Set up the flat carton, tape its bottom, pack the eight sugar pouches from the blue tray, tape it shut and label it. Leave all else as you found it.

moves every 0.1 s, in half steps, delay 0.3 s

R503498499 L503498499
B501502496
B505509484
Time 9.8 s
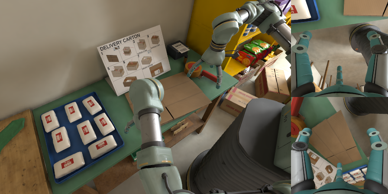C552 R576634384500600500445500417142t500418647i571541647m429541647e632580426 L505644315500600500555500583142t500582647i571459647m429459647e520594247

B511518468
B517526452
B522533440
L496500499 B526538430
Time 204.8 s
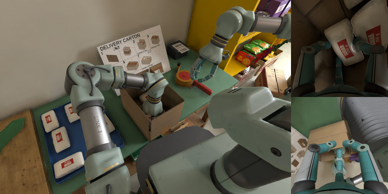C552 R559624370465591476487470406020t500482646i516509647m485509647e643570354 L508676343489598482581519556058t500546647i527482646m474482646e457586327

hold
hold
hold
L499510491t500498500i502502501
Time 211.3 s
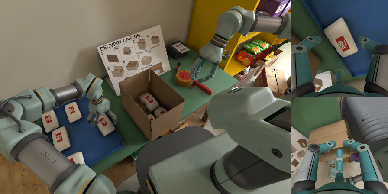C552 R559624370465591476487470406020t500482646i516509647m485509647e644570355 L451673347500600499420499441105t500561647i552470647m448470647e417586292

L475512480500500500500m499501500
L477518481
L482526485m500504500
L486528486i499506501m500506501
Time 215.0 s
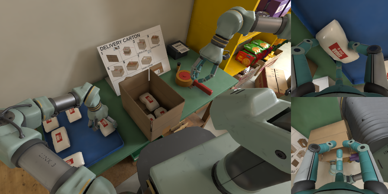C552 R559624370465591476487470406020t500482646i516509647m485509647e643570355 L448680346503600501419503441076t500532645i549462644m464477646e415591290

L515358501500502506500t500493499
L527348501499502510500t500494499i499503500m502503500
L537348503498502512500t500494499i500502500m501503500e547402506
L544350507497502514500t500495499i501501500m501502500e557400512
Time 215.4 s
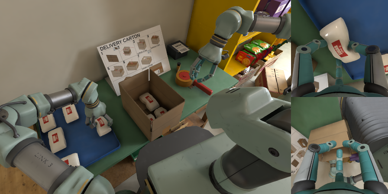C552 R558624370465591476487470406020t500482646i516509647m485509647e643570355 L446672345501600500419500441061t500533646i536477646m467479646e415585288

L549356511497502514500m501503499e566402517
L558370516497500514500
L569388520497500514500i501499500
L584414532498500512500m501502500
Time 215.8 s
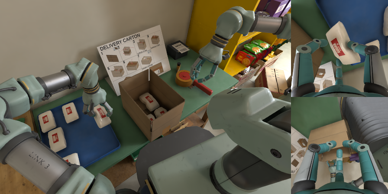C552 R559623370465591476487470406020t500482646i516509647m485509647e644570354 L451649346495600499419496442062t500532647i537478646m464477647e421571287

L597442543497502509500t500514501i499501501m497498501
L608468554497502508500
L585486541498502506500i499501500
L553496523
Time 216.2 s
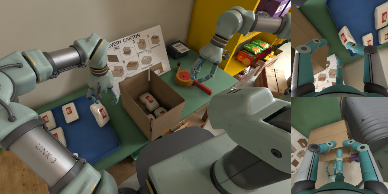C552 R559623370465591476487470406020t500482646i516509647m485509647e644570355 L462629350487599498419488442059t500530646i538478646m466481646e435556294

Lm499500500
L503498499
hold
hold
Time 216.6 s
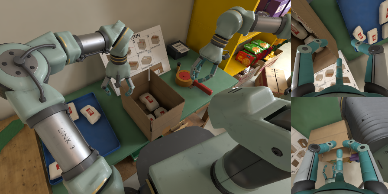C552 R559624370465591476487470406020t500482646i516509647m485509647e643570355 L475627356484599496419484443069t500543647i537479647m463479647e444554301

hold
L456512503501502498500t500505500i505497500m495497500
L413526507502502494500t500514500i512493500m488493500
L371538511501504492500t500516500i514492500m486492500
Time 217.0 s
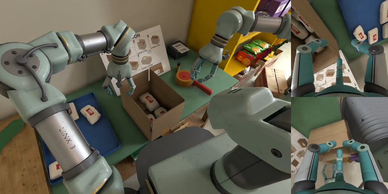C552 R559623370465591476487470405020t500482646i516509647m485509647e643570355 L475627357484599496419485443070t500543647i537479646m463479647e445555302

L353542513501504490500
L350544515501504490500
L352544515503504492500
L355544514503504492500
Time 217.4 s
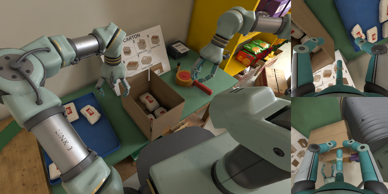C552 R559624370465591476487470406020t500482646i516509647m485509647e644570355 L466629358486599497418487444093t500555647i547473647m453473647e439558299

L354544516503504492500
L354544516503504492500
L352544515503504492500
L352544515503504492500
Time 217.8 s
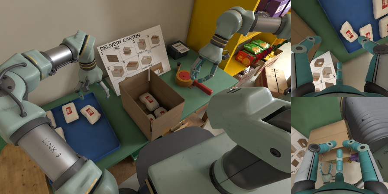C552 R559624370465591476487470406020t500482646i516509647m485509647e644570354 L443637361491600498417492446104t500560647i551470646m448470647e428566295

L357546515503504492500e480576520
L373558512503504492500
L397572510502504494500
L431588503
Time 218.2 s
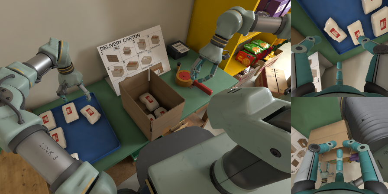C552 R559623370465591476487470406020t500482646i516509647m485509647e644570354 L421644363496600499415496447104t500560647i552470646m448470647e423574294

L463594502
L485582499
L497562497
L501534498
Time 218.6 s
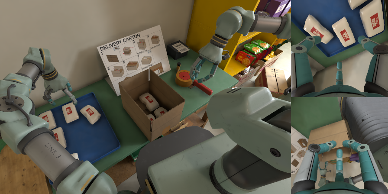C552 R559623370465591476487470405020t500482646i516509647m485509647e644570354 L403654365500600500414500449104t500560647i552470646m448470647e421586297

hold
hold
hold
hold
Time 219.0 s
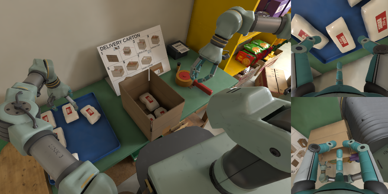C552 R559624370465591476487470406020t500482646i516509647m485509647e644570354 L401666365500600500414500449104t500560647i552470646m448470647e419593298

hold
L503526497500498500500
L503552497500494500500
L503570497
L503568499
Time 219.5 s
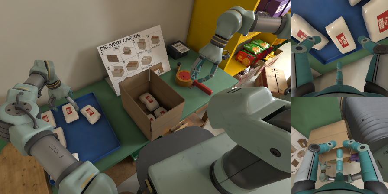C552 R559623370465591476487470406020t500482646i516509647m485509647e644570354 L401666366500600500414500449104t500560647i552470646m448470647e419594298

L501560498
L501554498
L501538496
hold
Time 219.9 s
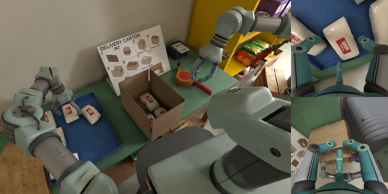C552 R559624370465591476487470406020t500482646i516509647m485509647e644570354 L401676366500600500415500447104t500560647i552470646m448470647e419599299

hold
hold
hold
hold
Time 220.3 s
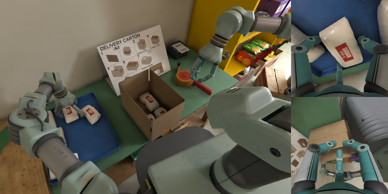C552 R559624370465591476487470406020t500482646i516509647m485509647e644570354 L401683366500600500415500447104t500560647i552470646m448470647e419603300

Lt500494500i496502500m503502500
Lt500487500i489506500m510506500
Li489506500m510506500
Li489506500m510506500
Lt500495499i496503500m509505500
Lt500495500i496503500m504502500
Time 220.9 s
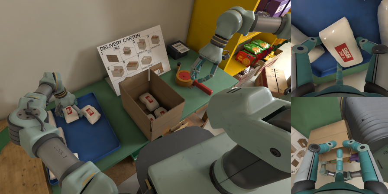C552 R559624370465591476487470406020t500482646i516509647m485509647e644570354 L401683366500600500415500447089t500552647i545474646m454474647e419603300

Li496503500m504503500
Lt500499500m504503500
hold
hold
Lt500500499
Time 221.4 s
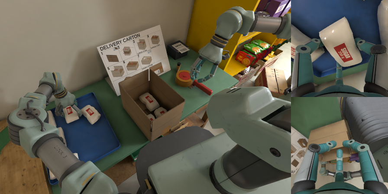C552 R559624370465591476487470406020t500482646i516509647m485509647e644570354 L401683366500600500415500447078t500550647i538477647m460476647e419603300

Lt500497499i497503499m504503499
Lt500491499i490507498m511507498
Lt500485499i484510496m517511496
Lt500484498i483511495m518511495
L501486498t500484497i484510495m517511495
L501470498t500485497m515509496
L501432498t500490499i491506498m509506498
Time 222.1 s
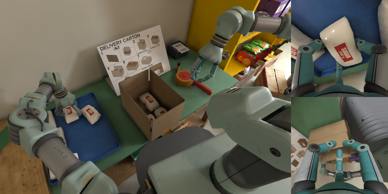C552 R559624370465591476487470406020t500482646i516509647m485509647e644570354 L401683366500600500415500447068t500547646i532481646m465479646e419603300

L505398498t500493499i495504499m506504499
L518374496t500495500i497503500m503503500
L538368494499500502500t500496500i498502500m502503500
L566376494498498506500t500496500i498502500m502503500
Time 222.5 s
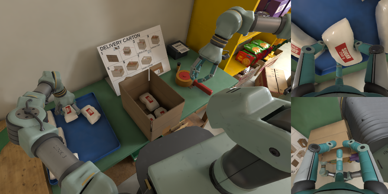C552 R559624370465591476487470406020t500482646i516509647m485509647e644570354 L401680366500600500415500447055t500541646i527484645m472482645e419602300

L589384494497498508500t500496499i498502499m502502499
L608390496499498510500t500496499i498502499m502502499
L617394495499498510500i499502499m502502499
L621394494499498510500t500496500i499502500
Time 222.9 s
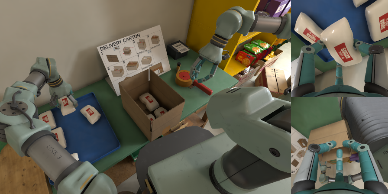C552 R559623370465591476487470406020t500482646i516509647m485509647e644570354 L405661366499600500415499447060t500543647i529482646m469481647e419590297

L622396492497498509500
L624400493497498508500m502503500
L625408496497498508500t500496499e561430524
L630424500499498508500e568438531
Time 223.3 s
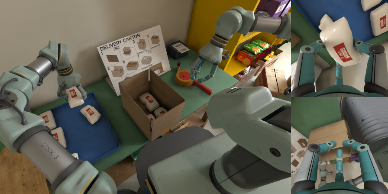C552 R559624370465591476487470406020t500482646i516509647m485509647e644570354 L422645366494600499416494446063t500544647i531481647m467480647e423577295

L633438501499498508500t500497499m502503499
L640458506499498508500
L646472508497498508500
L649486511498498506500
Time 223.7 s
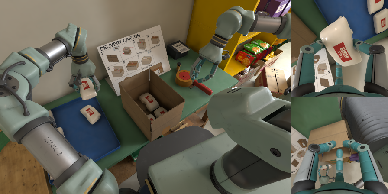C552 R559624370465591476487470406020t500482646i516509647m485509647e644570354 L441631365489599498417490445064t500544647i531481647m467479647e431565298

L653494512498498506500
L653500512500498506500
L653502512500498506500t500496500
L643502511500498506500
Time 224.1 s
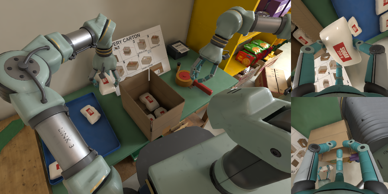C552 R559624370465591476487470406020t500482646i516509647m485509647e644570354 L463626367485599497418486444064t500545647i531481647m467479647e443560304

L628502510
L598500505
L567500503499500502500
L536498500
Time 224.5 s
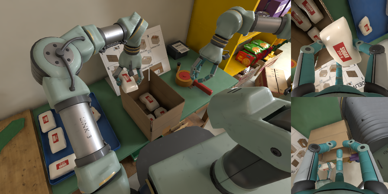C552 R559624370465591476487470406020t500482646i516509647m485509647e644570354 L486626370481598496420482443064t500545647i531481647m467479647e458558314

hold
hold
L501496496
hold
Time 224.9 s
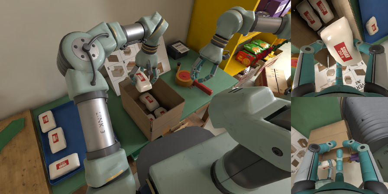C552 R559624370465591476487470406020t500482646i516509647m485509647e643570355 L500627371479598496420481443064t500545647i531481647m467479647e468559318

hold
hold
hold
L498496495
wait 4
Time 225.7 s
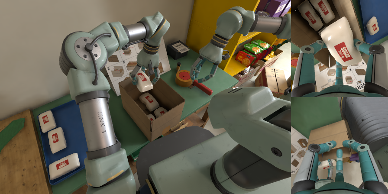C552 R559624370465591476487470406020t500482646i516509647m485509647e643570354 L500627371479598496420481443064t500545647i531481647m467479647e468559319

L497538497
L494580498
L492620497
L492632499
L492634497
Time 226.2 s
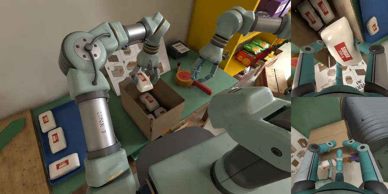C552 R559624370465591476487470406020t500482646i516509647m485509647e643570354 L500627371479598496420481443064t500545647i531481647m467479647e468559319

L493634495
L493632495
L492628497
L487616500
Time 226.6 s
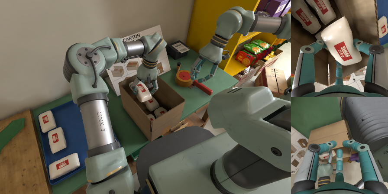C552 R559624370465591476487470406020t500482646i516509647m485509647e643570355 L499647371479598496420481443064t500545647i531481647m467479647e465570324

L485598501
L482578502
L482560502
L487542502
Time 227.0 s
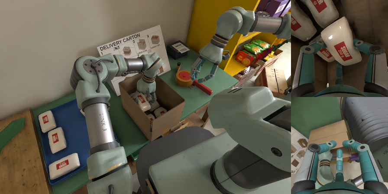C552 R559624370465591476487470406020t500482646i516509647m485509647e644570354 L498667371479598496420481443064t500545647i531481647m467479647e463583328

L491528501
hold
L498506499
hold
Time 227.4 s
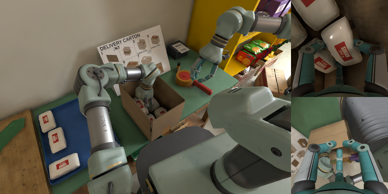C552 R559624370465591476487470406020t500482646i516509647m485509647e643570354 L495679372479598496420481443063t500545647i531482647m467480647e461591330

hold
hold
L501502498i499501500
Lt500500499i503498500m497499500
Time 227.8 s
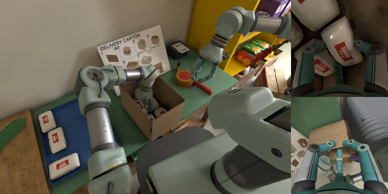C552 R559624370465591476487470406020t500482646i516509647m485509647e643570354 L495681372480598496420481443063t500545647i531482647m467481647e461592330

Lt500506500i511494500m490495500
L501498498t500510500i516491500m486492500
L501496498t500509500i516490500m486492500
L501492496t500506499i513491499m488492499
L506482496t500503499i510493498m492494499
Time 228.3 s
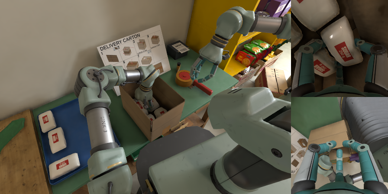C552 R559624370465591476487470406020t500482646i516509647m485509647e643570354 L495681372480598496420481443074t500550647i536480647m462479647e461593330

L509468493t500500499i507494498m494495499
L515442493t500499500
L520418490i501498500m499497500
L520390492i499499500m501499500
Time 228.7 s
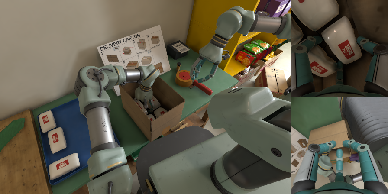C552 R559624370465591476487470406020t500482646i516509647m485509647e643570354 L495680372480598496420481443101t500558646i551471646m449472646e461592330

L515372493i496502501m503502501
L511356493i496503501m504503500
L506350494i496503501m503503500
L506346496
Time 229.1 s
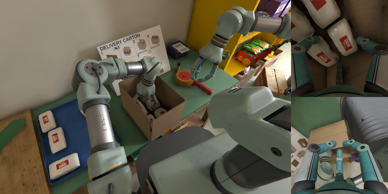C552 R559624370465591476487470406020t500482646i516509647m485509647e644570354 L498668371479598496420481443104t500557646i553468646m448469646e462585329

L503348492
L492366482499510497500
L473390463497522497500
L442428437494542494500
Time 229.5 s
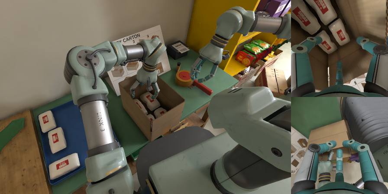C552 R559624370465591476487470406020t500482646i516509647m485509647e643570354 L499645371479598496420481443097t500557646i549471647m451472646e464571324

L416462415492560493500
L398486400491572490500
L390496393489576490500
L390500391490578488500
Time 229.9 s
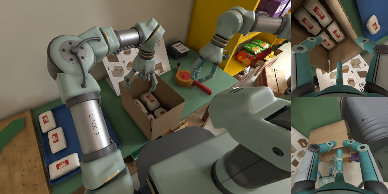C552 R559624370465591476487470406020t500482646i516509647m485509647e643570355 L495629366481598497413482454097t500557646i549472647m451472646e462560316

L390504391489578490500
L390510391489574490500
L390516393491570490500e398520381
L389524395493562491500
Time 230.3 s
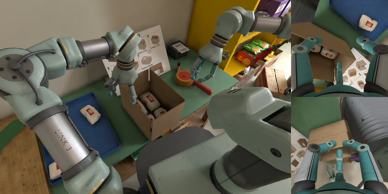C552 R559624370465591476487470406020t500482646i516509647m485509647e643570355 L479628350486599499401486493097t500557646i549472647m451472646e442557302

L390530399496558492500
L390538399498554495500
L391542402498552495500
L391544402498550495500
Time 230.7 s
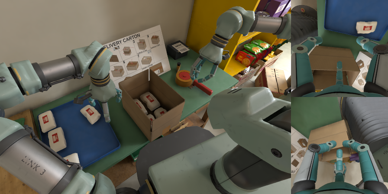C552 R559623370465591476487470406020t500482646i516509647m485509647e644570354 L462631333491600499405492530097t500557646i549472647m451472646e424560283

L391544402498550495500
L391544402498552495500e448598365
L391544402498552495500e457610364
L391544402498552495500e469620368
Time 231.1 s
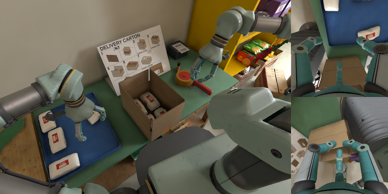C552 R559624370465591476487470406020t500482646i516509647m485509647e644570355 L445638318494600500417495556097t500557646i549472647m451472646e412569262

L395546403498550495500e483616375
L406558413498544495500e493610394
L424572428497538497500
L449588452
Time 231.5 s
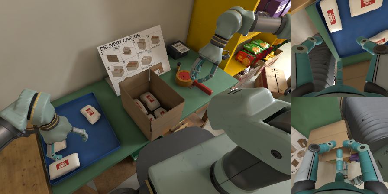C552 R559623370465591476487470406020t500482646i516509647m485509647e644570355 L428645303498600501435498576097t500557646i549472647m451472646e405585239

L471592473
L490580488499506502500
L498560495
L501534498
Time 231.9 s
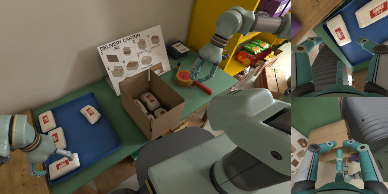C552 R559623370465591476487470405020t500482646i516509647m485509647e643570355 L416656293501600500451500587097t500557646i549472647m451472646e404601224

hold
hold
L503498499
hold
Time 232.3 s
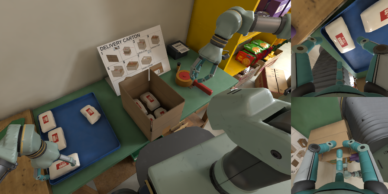C552 R559624370465591476487470406020t500482646i516509647m485509647e643570355 L415666292500600500452500588097t500557646i549472647m451472646e405604222

hold
hold
hold
L504496501
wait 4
